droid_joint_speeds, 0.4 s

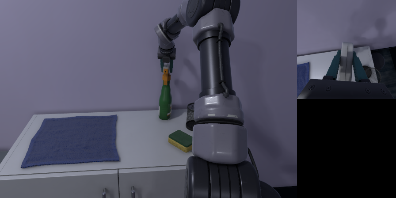R joints 94 40 20 76 -46 44 -155, 303 -888 257, -6 -53 -85, -100 10 1, 30. Camera 344 260 639, 4 -90 -43, -100 -5 1

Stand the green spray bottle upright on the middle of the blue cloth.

[0.01, -0.02, 0.02, -0.04, 0.01, 0.07, -0.06, 0.75]
